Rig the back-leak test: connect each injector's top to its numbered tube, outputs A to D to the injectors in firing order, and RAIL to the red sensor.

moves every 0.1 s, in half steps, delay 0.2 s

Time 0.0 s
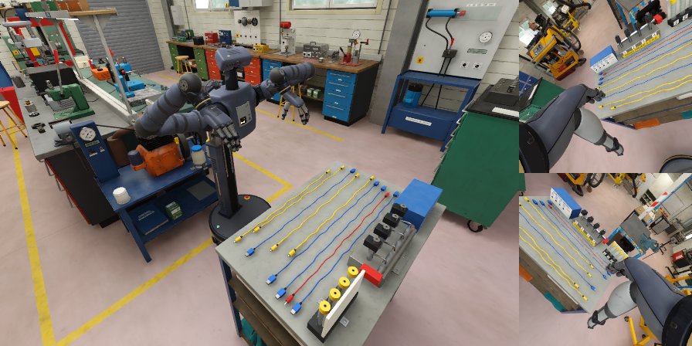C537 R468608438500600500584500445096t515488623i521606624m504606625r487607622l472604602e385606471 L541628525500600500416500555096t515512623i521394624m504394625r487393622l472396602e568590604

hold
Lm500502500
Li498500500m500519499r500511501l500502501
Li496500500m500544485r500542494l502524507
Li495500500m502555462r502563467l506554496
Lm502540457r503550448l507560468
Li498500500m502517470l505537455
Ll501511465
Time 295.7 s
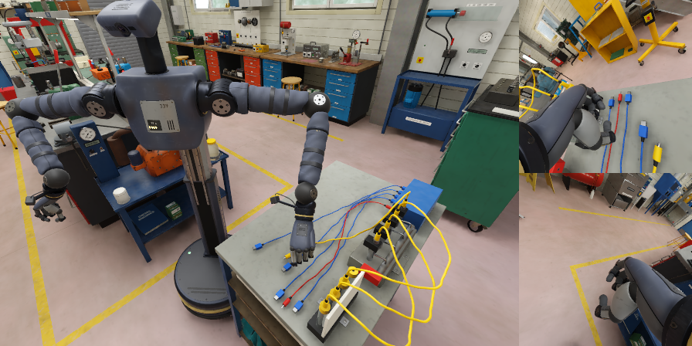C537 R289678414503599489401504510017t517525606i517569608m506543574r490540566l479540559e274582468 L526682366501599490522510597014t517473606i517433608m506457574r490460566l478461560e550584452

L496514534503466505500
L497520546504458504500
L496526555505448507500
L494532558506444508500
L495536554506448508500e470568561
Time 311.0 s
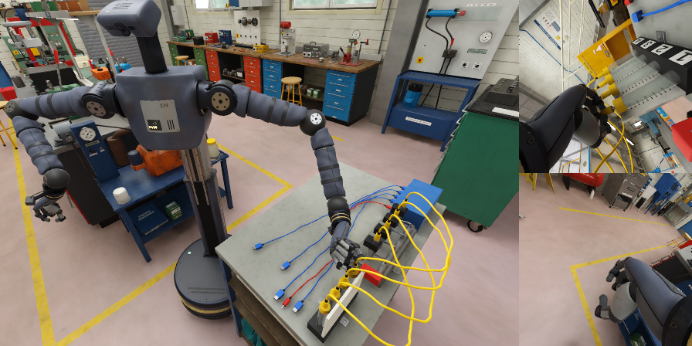C537 R289678414503599489401504510017t517525606i517569608m506543574r490540566l479540559e274582468 L568664345551512415585504552000t516459604i518438608m505467585r490457556l478458551e547598449

L499506504
hold
L497508503
hold
L499510504
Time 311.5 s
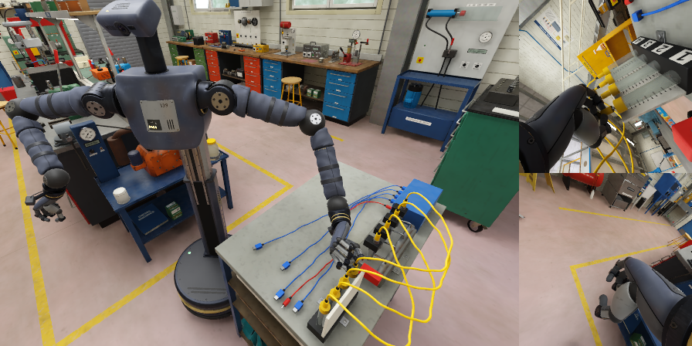C537 R289678414503599489401504510017t517525606i517569608m506543574r490540566l479540559e274582468 L568664345551511415586504552000t516459604i518438608m505467585r490457556l478458551e547599449

hold
L497508503
L497506503
hold
L499504504
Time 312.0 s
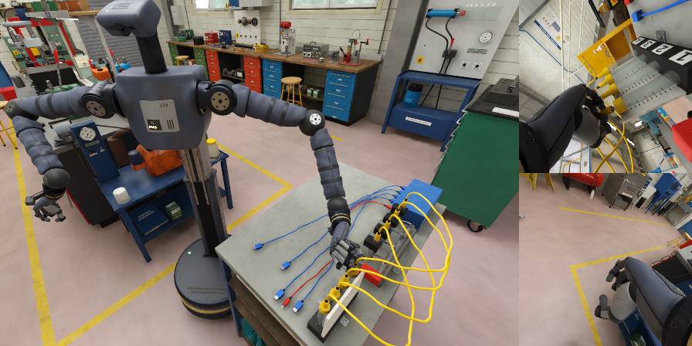C537 R289678414503599489401504510017t517525606i517569608m506543574r490540566l479540559e274583468 L568664345551511415586504552000t516459604i518438608m505467585r490457556l478458551e547599449

L500504503
hold
L497502500
L496502502
L496504502
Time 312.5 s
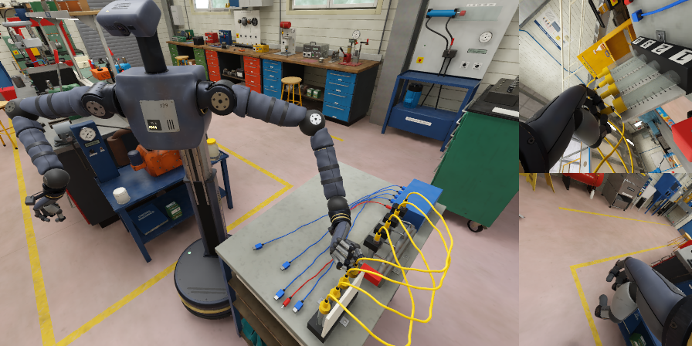C537 R289678414503599489401504510017t517525606i517569608m506543574r490540566l479540559e274583468 L568664345551512415586504552000t516459604i518438608m505467585r490457556l478458551e547598449

L499506501
L497508500
L496508502
L496506502
L496504504
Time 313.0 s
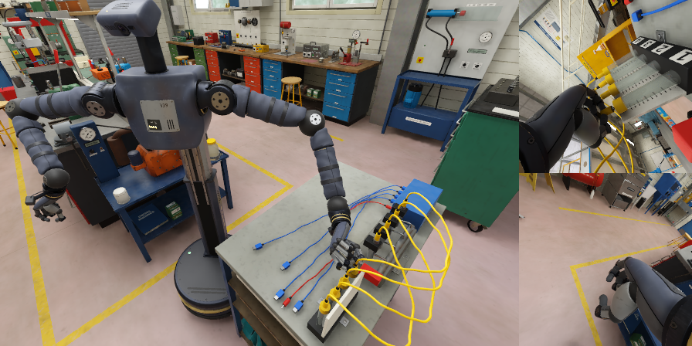C537 R289678414503599489401504510017t517525606i517569608m506543574r490540566l479540559e274582468 L568664345551511415586504552000t516459604i518438608m505467585r490457556l478458551e547599449

L497504503
L499506501
L499508501
hold
L497510503
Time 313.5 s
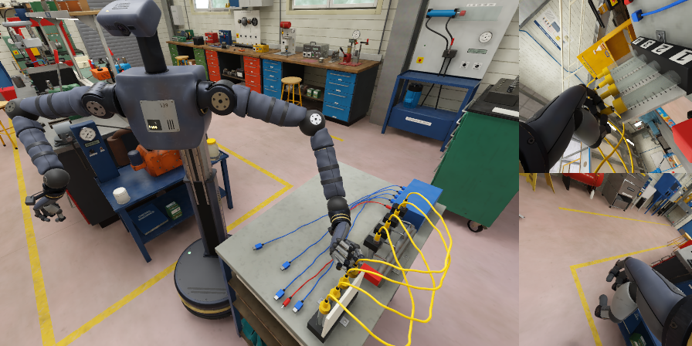C537 R289678414503599489401504510017t517525606i517569608m506543574r490540566l479540559e274583468 L568664345551512415586504552000t516459604i518438608m505467586r490457556l478458551e547599449

L499510504
L498506506
L499506504
L499508501
L499510501
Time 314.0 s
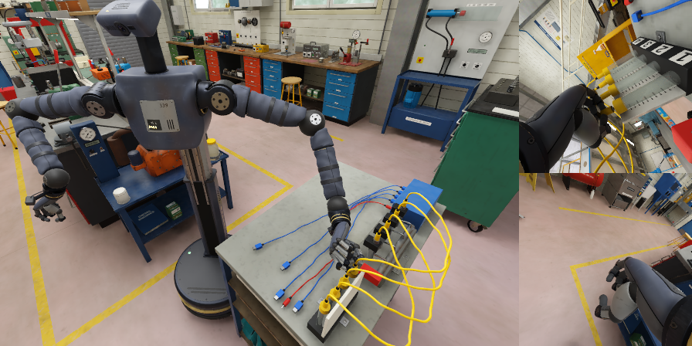C537 R289678414503599489401504510017t517525606i517569608m506543574r490540566l479540559e274583468 L568664345551512415586504552000t516459604i518438608m505467586r490457556l478458551e547599449

hold
hold
L499512501504500501500
L500514503506500502500
L500514503506502502500
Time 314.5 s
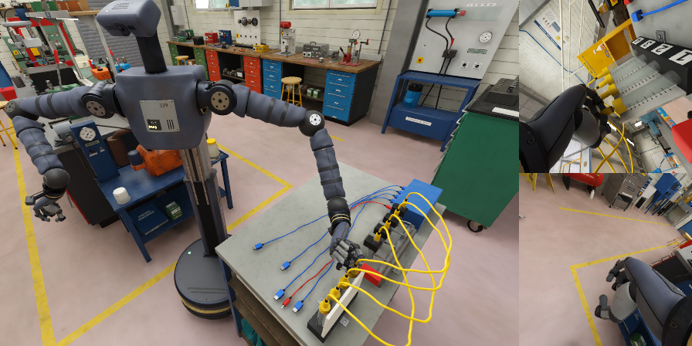C537 R289678414503599489401504510017t517525606i517569608m506543574r490540566l479540559e274583468 L568665345551512415586504552000t516459604i518438608m505467586r490457556l478458551e547599448

L500514503506502502500
L499516504507500504500
L499518504507500504500
L500518503507500504500
L500518503509500505500
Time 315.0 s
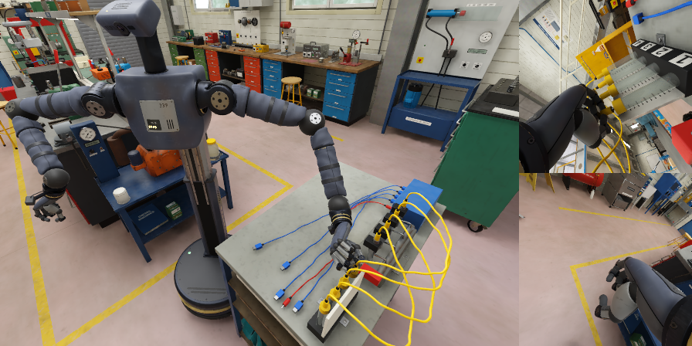C537 R289678414503599489401504510017t517525606i517569608m506543574r490540566l479540559e274583468 L568665345550517415586504551000t515459604i518438608m505467586r490457556l478458551e547598448

L500518503509500505500
L499518504510500504500
L499518504510500504500
L499520504507500504500
L499520504
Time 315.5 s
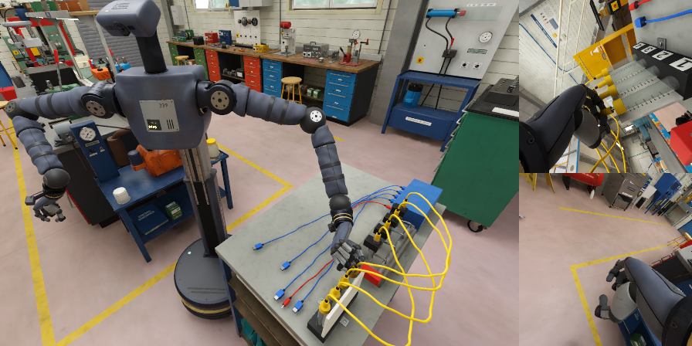C537 R289678414503599489401504510017t517525606i517569608m506543574r490540566l479540559e274583468 L568665344550524416585504552000t515459604i518438608m505467586r490457556l478458551e548596448

hold
L499520504
hold
hold
L500516506
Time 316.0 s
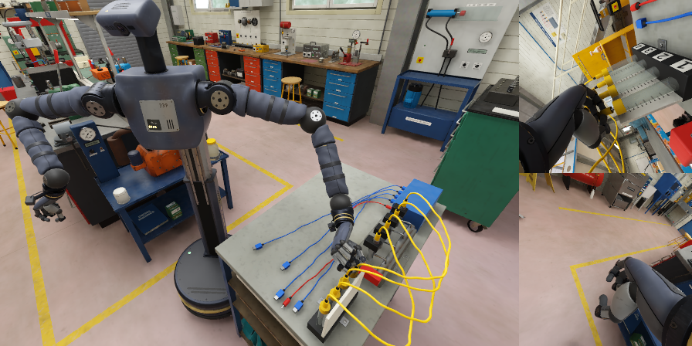C537 R289678414503599489401504510017t517525606i517569608m506543574r490540566l479540559e274583468 L568665344549525417585505552000t515459604i518438608m505466586r490457556l478458551e548596448

L500514506
hold
L499512504
hold
hold
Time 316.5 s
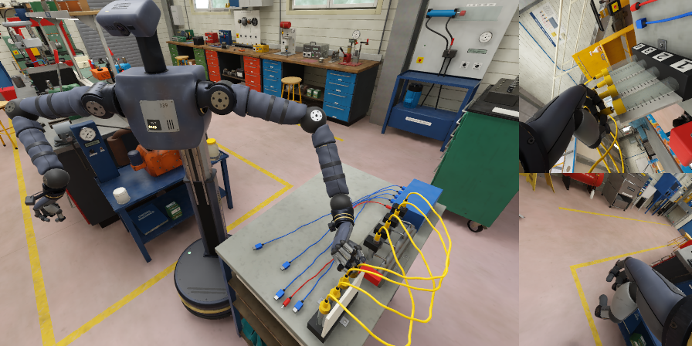C537 R289678414503599489401504510017t517525606i517569608m506543574r490540566l479540559e274583468 L568665344549525417585505552000t515459604i518438608m505466586r490457556l478458551e548595448

L499510504
hold
hold
hold
L500512503
hold
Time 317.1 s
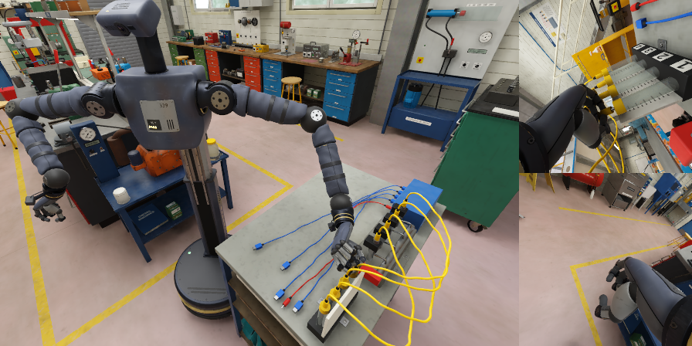C537 R289678414503599489401504510017t517525606i517569608m506543574r490540566l479540559e274583468 L568665344549525417585505552000t515459604i518438608m505466586r490457556l478458551e548595448

L500514503
L501502499500500500500
hold
hold
hold
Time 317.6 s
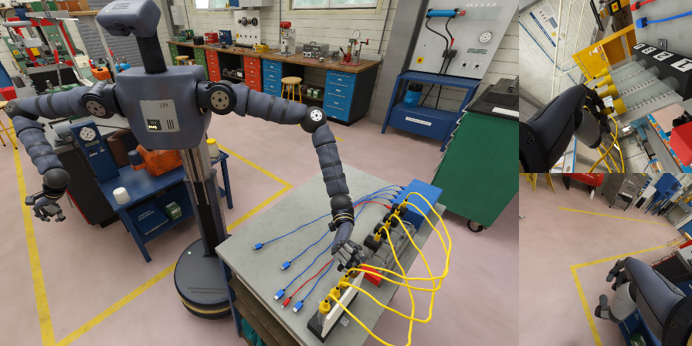C537 R289678414503599489401504510017t517525606i517569608m506543574r490540566l479540559e274583468 L568665344549525417585505552000t515459604i518438608m505466586r490457556l478458551e548595448

hold
L500506503499500499500
L500510506497500497500
L502518507494500495500
L502526510493500493500
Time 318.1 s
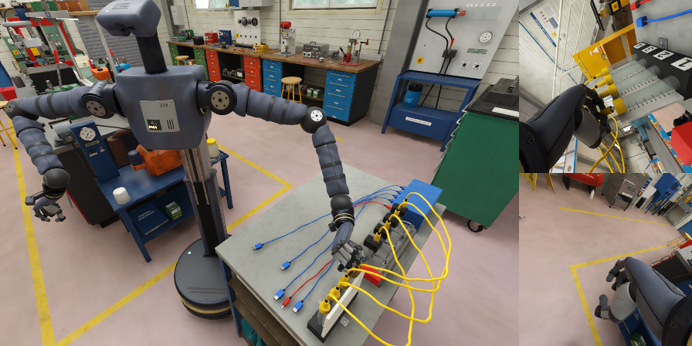C537 R289678414503599489401504510017t517525606i517569608m506543574r490540566l479540559e274583468 L568665344549524416585505552000t515459604i518438608m505466586r490457556l478458551e548596448

L504532514493500493500
L505538515493500493500
L505544512495500493500
L505544512500500494500
Lm501501499
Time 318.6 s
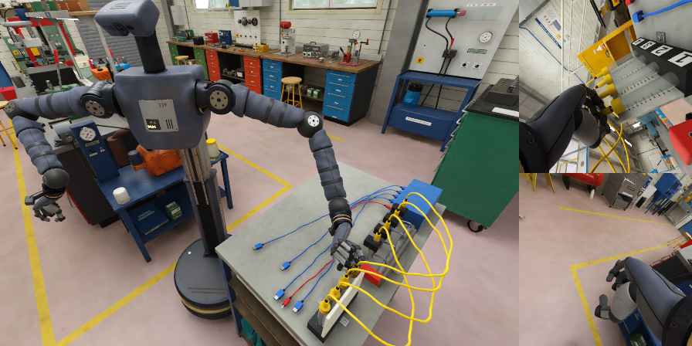C537 R288679415503599489401504510017t517525606i517569608m506543574r490540566l479540559e274583468 L568665345550513415586506551000t515459604i518438608m505466586r490457556l478458551e546601447

Lm502501498
Lm502501498
Lm501502499
Lm500502500
L507534504m499501502
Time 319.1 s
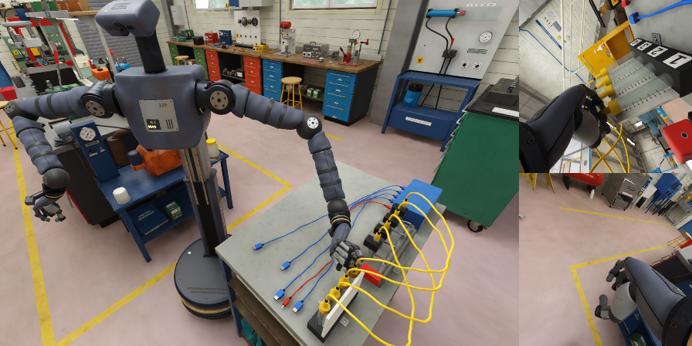C537 R288679415503599489401504510017t517525606i517569608m506543574r490540566l479540559e274583468 L568667346551511415586505551000t515459604i518438608m507467583r490457556l478458551e546602448

hold
L503518503503500500500m499499502
L500504503
L501500501500500500500m500499501
Lm500499503
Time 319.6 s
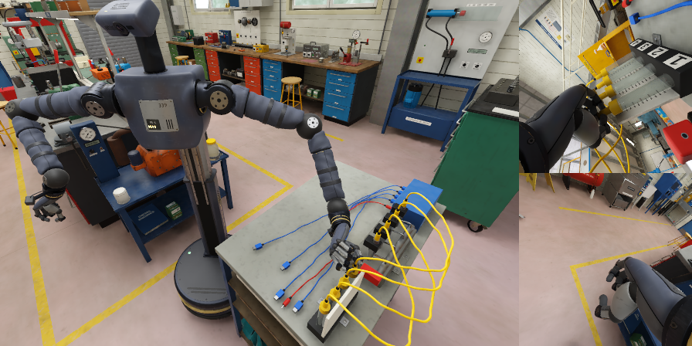C537 R288679414503599489401504510017t517525606i517569608m506543574r490540566l479540559e274583468 L568667346551512415586505551000t515459604i518438608m506468583r490457556l478458551e546602448

Lm500498504
Lm500498506
Lt505480485i506528481m500499503
Lt501493496i502511496m500499501
Lt500501500i500499500m500500499
Lt500502500i499498500
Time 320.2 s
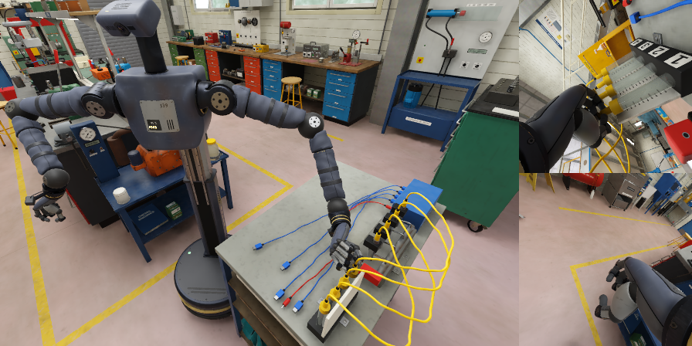C537 R289678414503599489401504510017t517525606i517569608m506543574r490540566l479540559e274582468 L568666346551511415586506551000t516459604i518438608m506468584r490457556l478458551e546601448

Lt500502499i499497499
Lt500504500i499497499
L500500500t500513501i499492498m500496499r500502503l501502502
Lm500492494r500501503l500501503
Lt501508502i500498500m500493496r500502506l501502506
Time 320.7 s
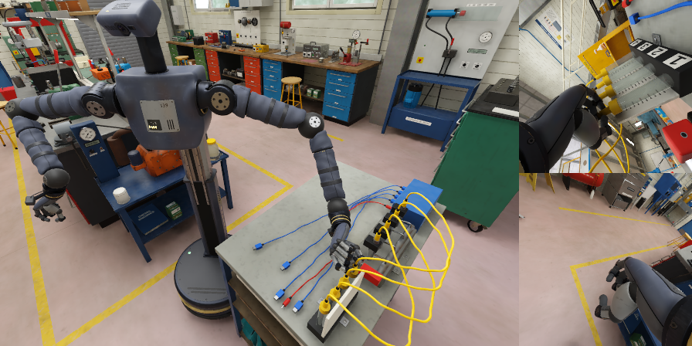C537 R289678414503599489401504510017t517525606i517569608m506543574r490540566l479540559e274582468 L568667346551512415586505552000t516463604i517434609m506468583r490457556l478458551e546601448

Li500502500m500494495r500501503
Lt501501501m500496497l500500503
Lr500500502l500500502
hold
L496498504r500500502
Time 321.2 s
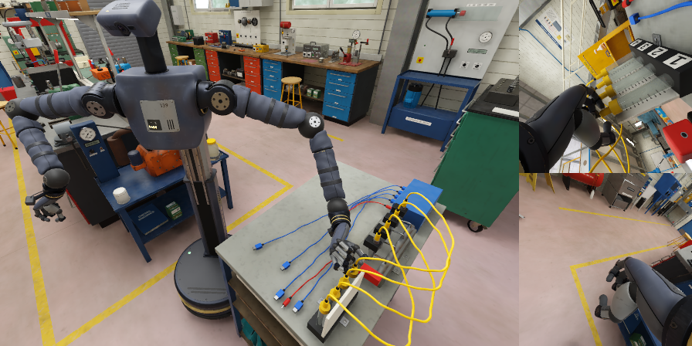C537 R289678414503599489401504510017t517525606i517569608m506543574r490540566l479540559e274582468 L568667346551511415586505551016t517475606i517430608m506457575r490459562l478460558e546601448

L494494510501498501500r500500502l501500501
L490492518502496504500r500500502
L483490525500496506500
L475490531501492511500r500501501
L470490534503486518500r500501501
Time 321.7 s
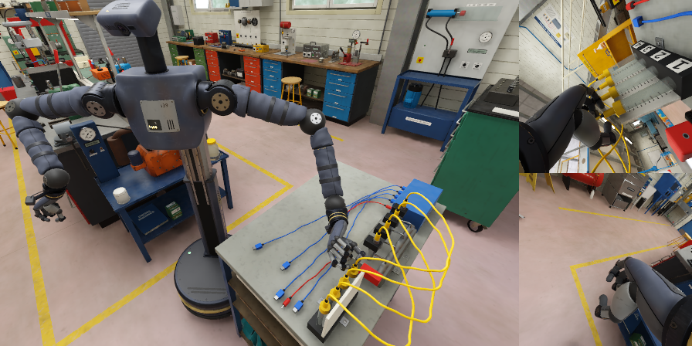C537 R289678414503599489401504510017t517525606i517569608m506543574r490540566l479540559e274583468 L566665350552513416584507553016t517475606i517430608m506457575r490459565l479461559e548596450

L465498533504480525500
L461506532506476532500
L458514530508472539500
L456518525508466545500
L456520523510464546500
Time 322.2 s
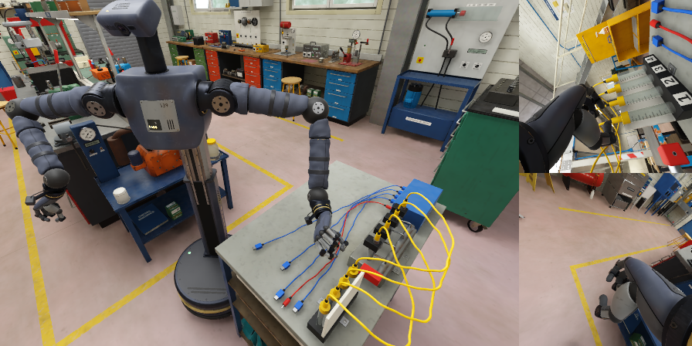C537 R289678414503599489401504510017t517525606i517569608m506543574r490540566l479540559e274583468 L556666359561533428568524569016t517475606i517430608m506457575r490460566l479461559e550587452

L456524523510464546500
L457524521509464548500
L457524521510464549500
L459526520510464549500
L459528520509464548500
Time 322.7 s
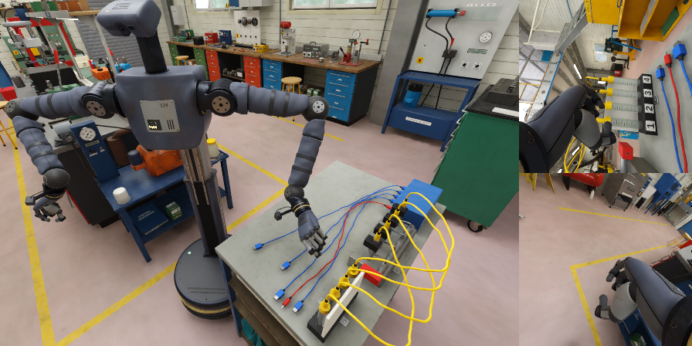C537 R289678414503599489401504510017t517525606i517569608m506543574r490540566l479540559e274583468 L545674366559566454526539588016t517475606i517430608m506457575r490460566l479461559e550588452

L460528518509464548500
L461530517510464549500
L464532516510464549500
L464532516509464548500
L464536516510464546500
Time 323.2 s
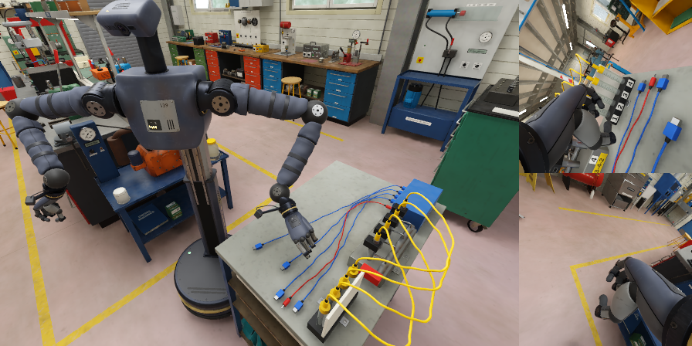C537 R289678414503599489401504510017t517525606i517569608m506543574r490540566l479540559e274583468 L534682371538589475483533593016t517475606i517430608m506457575r490460566l479461559e549591452

L468538515511466545500
L474542512508470539500
L481544510506474532500
L486542507506480527500
L492536503504486520500
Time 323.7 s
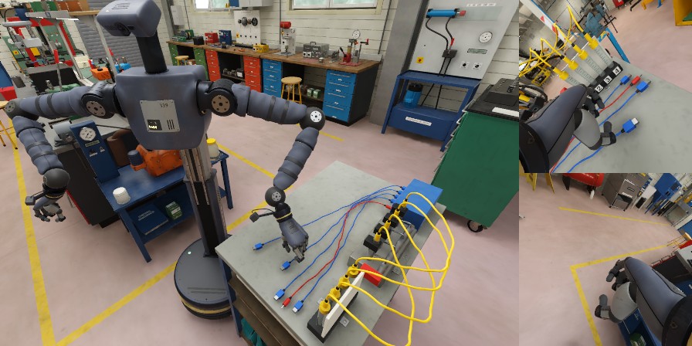C537 R289678414503599489401504510017t517525606i517569608m506543574r490540566l479540559e274583468 L524693376504599490446511583016t517475606i517430608m506457575r490460566l479461559e548597452

L499528501502492510500
L501518501500496506500
L501508501
L500504500
hold
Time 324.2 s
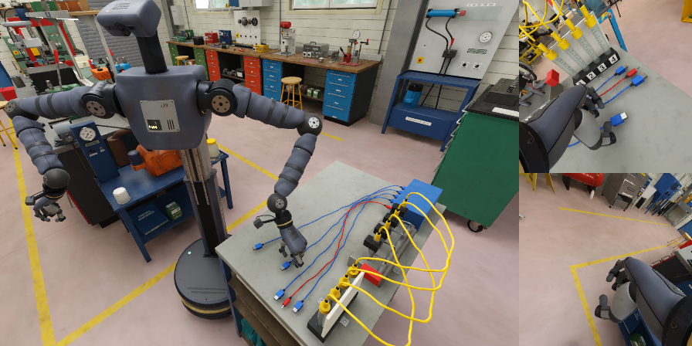C537 R289678414503599489401504510017t517525606i517569608m506543574r490540566l479540559e274582468 L522701377492599492437501578016t517475606i517430608m506457575r490460566l479461559e546604453

hold
hold
L496510504501502499500
L495524506
L495534506500502500500
L498536506
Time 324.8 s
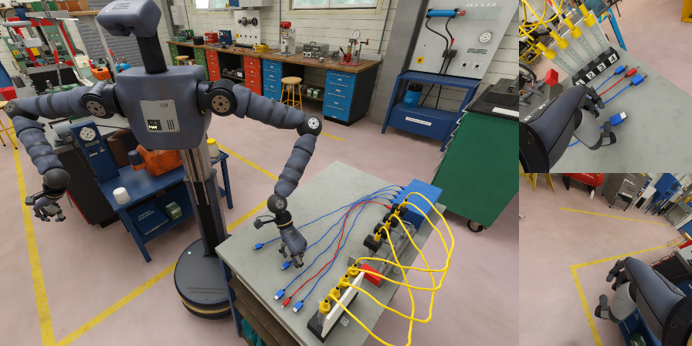C537 R289678414503599489401504510017t517525606i517569608m506543574r490540566l479540559e274583468 L522702377492599493438501578016t517475606i517430608m506457575r490460566l479461559e545606453

L499532504
L500522500
L500510500
L500504500
L500504500
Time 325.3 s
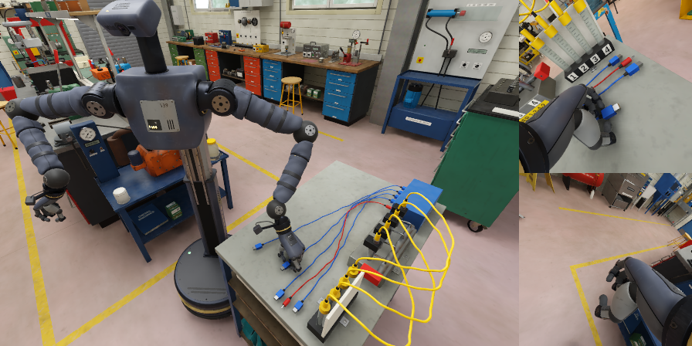C537 R289678414503599489401504510017t517525606i517569608m506543574r490540566l479540559e274583468 L521710378492599493438501579017t517475606i517430608m506457575r490460566l479461559e543611454

hold
Lt501497501i501504501
Lt501496501
Li501505500
Lt500497500i500505500
Li500505500
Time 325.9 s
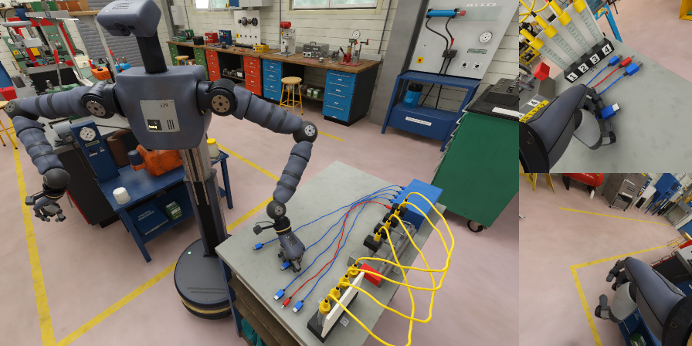C537 R289678414503599489401504510017t517525606i517569608m506543574r490540566l479540559e274583468 L521710378492599493438501579013t517473606i518433608m506457575r490460566l479461559e543611454

Lt500498500i500505500
Lt500497500i500505500
Lt500499500i500501500
Lt501488495i502511494m500500498r500500499l500500499
Lt503476486i505522484m500500497r500500497l500500497
Lt505469479i507528476m500500497
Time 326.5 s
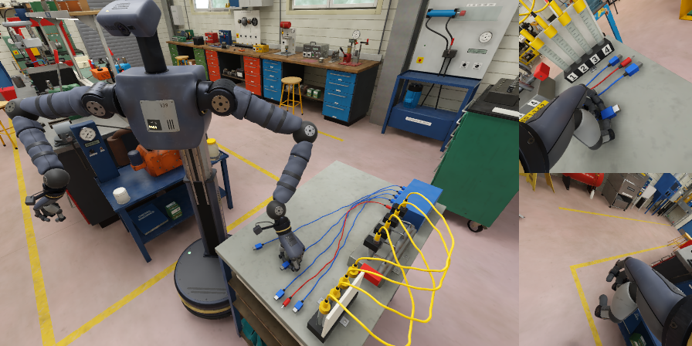C537 R289678414503599489401504510017t517525606i517569608m506543574r490540566l479540559e274583468 L521710378492599493438501579006t517469606i518440608m506457574r490460566l479461559e543611454

Lt505469478m500500497r500500497l501500497
Lt505468477i508530475m500500497r500500497l501499498
Li507531474m500500497l501499498
Lm500500497r500500497l500500498
hold
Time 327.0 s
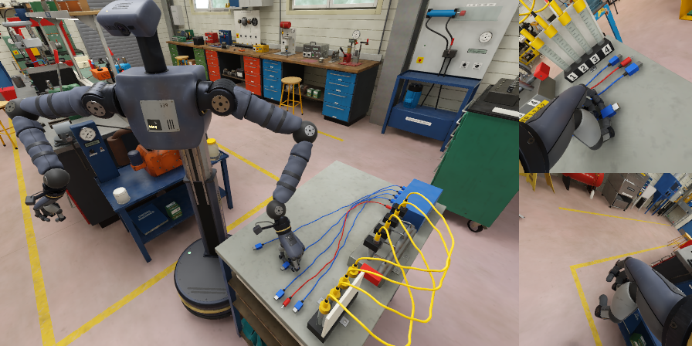C537 R289678414503599489401504510017t517525606i517569608m506543574r490540566l479540559e274583468 L521710378492599493438501579004t519467606i518438608m506457569r490460561l479460555e543611454

Lt503470477m500500497r500499497l500500498
L500498500e502494494
L501488499501498499500i508532473m500500497l500499498
L504474501501494499500m500499498r499499499
L509464505500490500500
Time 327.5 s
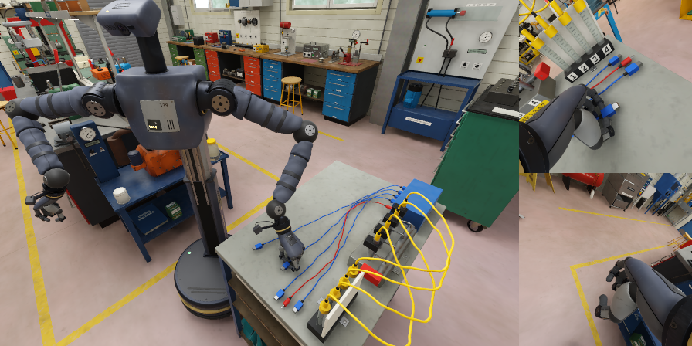C537 R289678414503599489401504510017t517525606i517569608m506543574r490540566l479540559e274583468 L521709378493599493438501579004t519466606i518438608m506457565r491459558l479460552e543611454

L524456516501482499500
L541454526503476497500m500499499r500499499l500499499
L559456536504468496500
L575460545507464493500
L587464550507460493500
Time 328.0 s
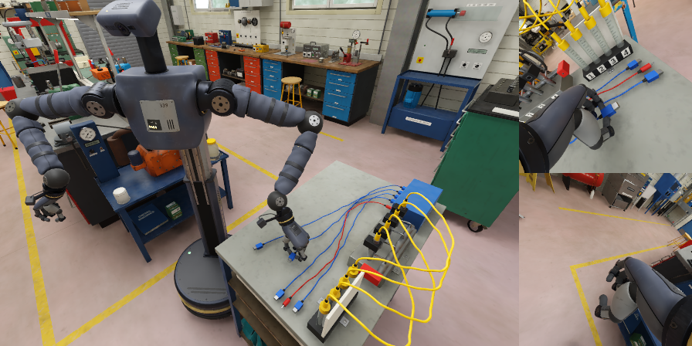C537 R289678414503599489401504510017t517525606i517569608m506543574r490540566l479540559e274583468 L530698383496600493424501565004t519466606i518437608m506455563r490458556l478458551e548598454

L590464553507458493500
L593466555507458493500
L593466555507458493500
L594466556507458493500
L594468556505456494500
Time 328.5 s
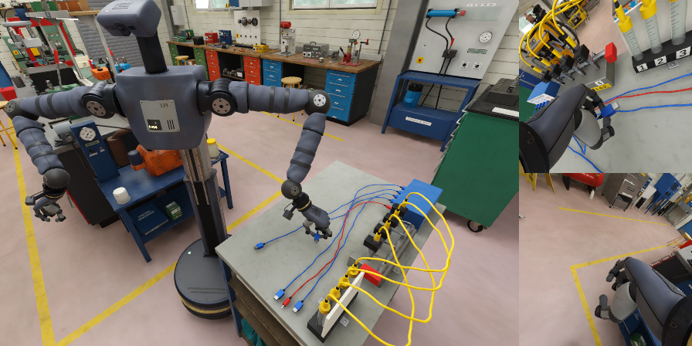C537 R289678414503599489401504510017t517525606i517569608m506543574r490540566l479540559e274583468 L552689396504600499407504535005t519466606i518437608m506455563r490458556l478458551e550582452

L594470556503454497500
L593470558499454499500
L594470559494454500500
L594472559490454502500
L594474559489452501500
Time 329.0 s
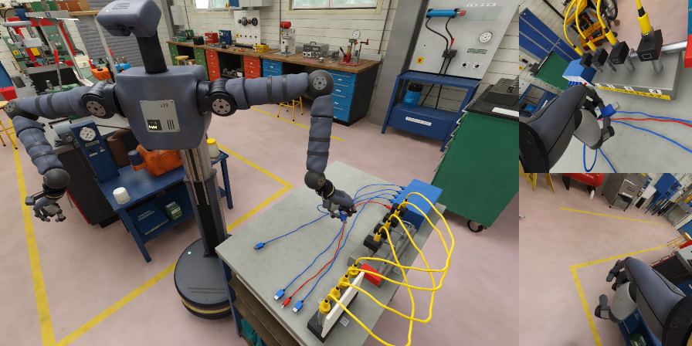C537 R289678414503599489401504510017t517525606i517569608m506543574r490540566l479540559e274583468 L580680413506600501401506490005t519466606i518437608m506455563r490458556l478458551e549563446

L596476558490452502500
L591482548492454501500
L583488536492458501500
L569500518494464500500
L557508502497470500500
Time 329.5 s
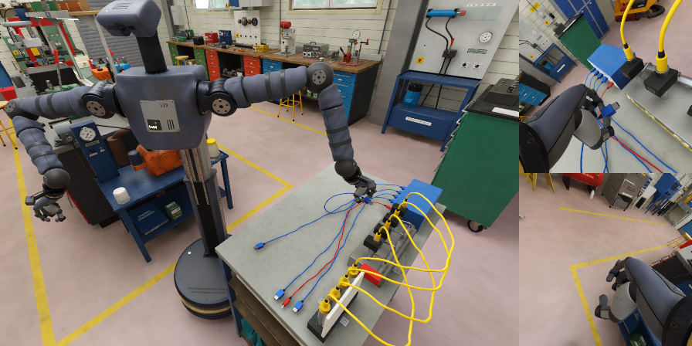C537 R289678414503599489401504510017t517525606i517569608m506543574r490540566l479540559e274582468 L603675425506600494412502452005t519466606i518437608m506455563r490458556l478458551e549559446

L542512489499478501500
L529512483500484500500
L516508485
L508504491
hold
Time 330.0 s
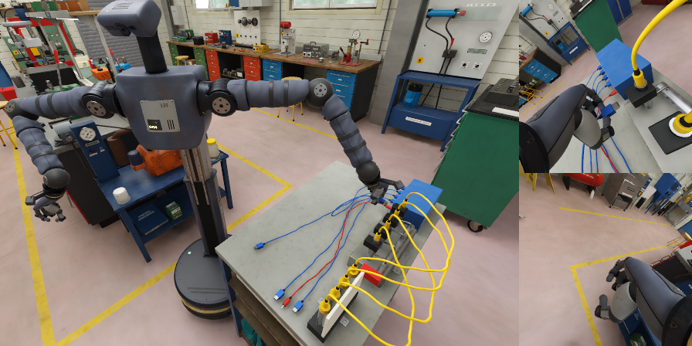C537 R289678414503599489401504510017t517525606i517569608m506543574r490540566l479540559e274582468 L616677424506600493425500433004t519466606i518437608m506455563r490458556l478458551e551574450

hold
hold
L501500499
hold
Lt502471476i508533472r500499500
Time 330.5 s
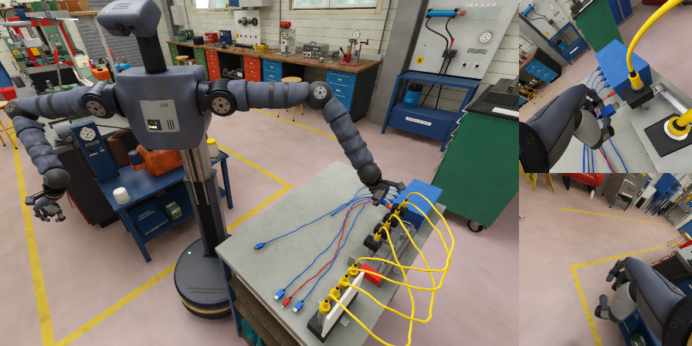C537 R289678414503599489401504510017t517525606i517569608m506543574r490540566l479540559e274583468 L616677424506600493425500434004t519466606i518437608m506455563r490458556l478458551e551575450

hold
hold
L501498496
L504496490499500499500
L506496487t504473478
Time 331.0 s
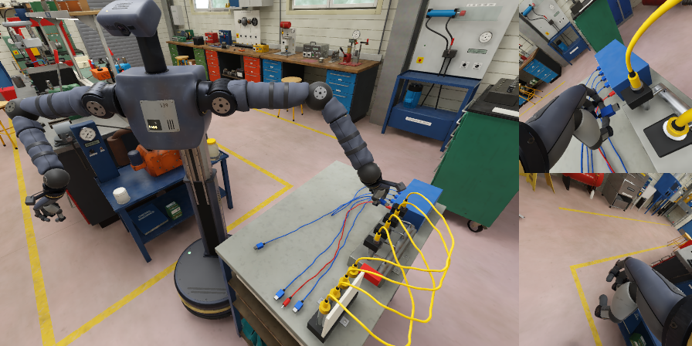C537 R289678414503599489401504510017t517525606i517569608m506543574r490540566l479540559e274583468 L617677423507600493425501434004t517465606i518436608m506455563r490457556l478458551e551575450

L505498488497500500500
L502500494
L501500499499500499500
hold
hold
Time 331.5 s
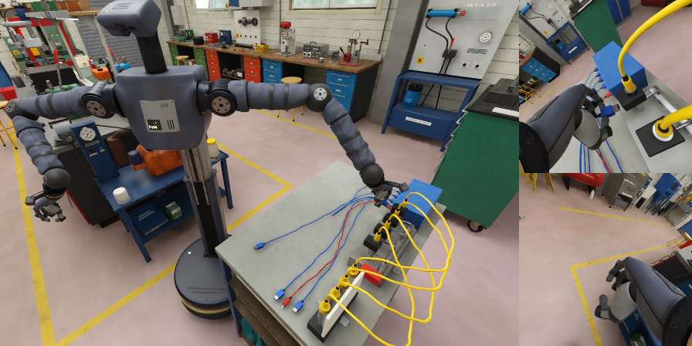C537 R289678414503599489401504510017t517525606i517569608m506543574r490540566l479540559e274583468 L618676421507599492425500434004t516464605i518436608m506455563r490457556l478458551e551576450

L501500499
L504500496
L507500493
L508500491
L507500493
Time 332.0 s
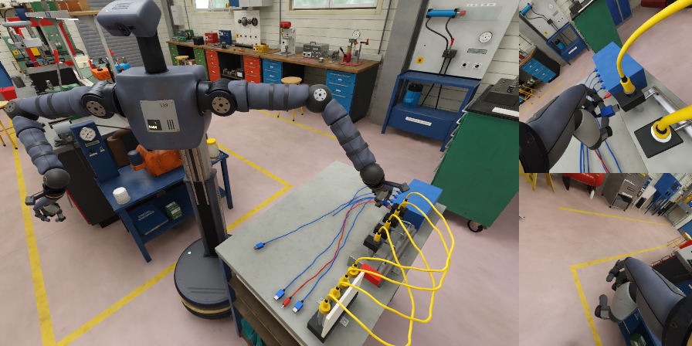C537 R289678414503599489401504510017t517525606i517569608m506543574r490540566l479540559e274583468 L619676420507599492425500434004t516464605i518436608m506455563r490457556l478458551e551578450

L507500493
hold
hold
Lt507474480i508533474
L502498494
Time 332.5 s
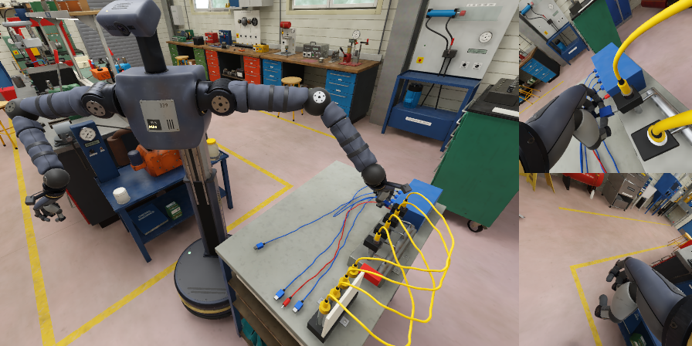C537 R289678414503599489401504510017t517525606i517569608m506543574r490540566l479540559e274583468 L619677419507599492425500433002t514463605i518437606m506455563r490457556l478458551e551580451

L502498494500502500500
L501498496
L499498499500502500500
L496498504500504500500
L491500510500506500500
